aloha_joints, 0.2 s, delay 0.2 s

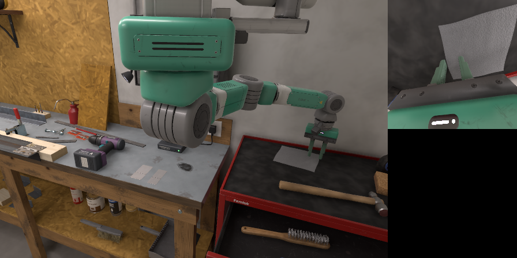R joints -57 86 98 54 -92 -82 -53, 560 331 99, -1 0 -100, -82 57 0, 30. Torso joints 388. Base. Camera -7 -474 585, 8 91 -41, 100 -8 2
[-0.998, 1.509, 1.714, 0.949, -1.605, -1.426, -0.920, 0.27, 0.388, 0.000, 0.000, 0.000]

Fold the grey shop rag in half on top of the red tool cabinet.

[-0.991, 1.500, 1.715, 0.930, -1.596, -1.417, -0.922, 0.27, 0.388, 0.000, 0.000, 0.000]
